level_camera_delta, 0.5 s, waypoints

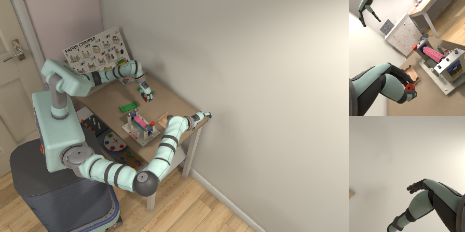R 224 1050 812, 39 88 28, 72 -48 51, 81, tips 13 -10 103, 18 89 104, 3 90 105. L -54 1224 1094, 0 100 1, -78 0 63, 16, tips 13 -24 104, 20 -50 105, 5 -53 106. Base. Camera 1363, 7 78 62, 100 -9 0

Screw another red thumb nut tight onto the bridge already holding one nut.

R500500500i500500500 L514478359499506500485t501489497i499504499m500506498 B500500500
